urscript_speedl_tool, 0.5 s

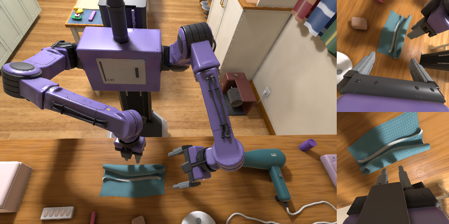R -93 672 253, 1 99 -11, -98 3 22, 33. L 63 613 192, -59 81 4, -17 -17 97, 94. Base. Camera 740, 5 82 57, 100 -6 0

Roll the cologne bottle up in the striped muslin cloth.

speedl(in_tool([-0.021, -0.023, 0.024, 0.01, 0.23, -0.36]), a=5) # right
rq_move(155) # right
speedl(in_tool([0.000, 0.000, 0.000, 0.00, 0.00, 0.00]), a=5) # left
rq_move(0) # left
set_base([0.000, 0.000, 0.000])
